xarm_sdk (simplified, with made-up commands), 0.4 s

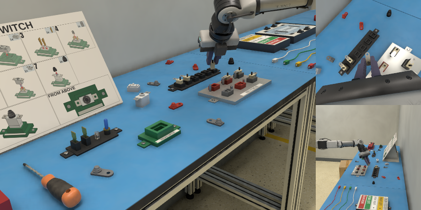R 803 -368 87, 28 -53 -80, -89 -45 -2, 14. Base. Camera 599 644 379, 34 -85 -40, -94 -35 -6
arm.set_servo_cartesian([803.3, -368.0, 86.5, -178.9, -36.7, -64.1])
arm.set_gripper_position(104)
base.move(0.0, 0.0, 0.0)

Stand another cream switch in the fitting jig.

arm.set_servo_cartesian([745.9, -346.2, 83.3, -179.6, -36.4, -96.5])
arm.set_gripper_position(0)
